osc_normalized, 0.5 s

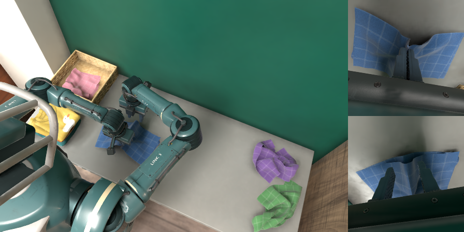R 469 -72 858, -5 -1 -100, 2 -100 1, 43. L 352 -71 843, 8 -1 -100, 0 100 -1, 2. Base. Camera -14 -397 1911, 46 15 -88, 39 -92 5

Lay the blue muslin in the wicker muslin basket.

[-0.010, 0.000, -0.126, 0.000, 0.018, 0.000, 0.23, 0.000, 0.000, 0.000, 0.000, 0.000, 0.000, 1.00, 0.000, 0.000, 0.000]
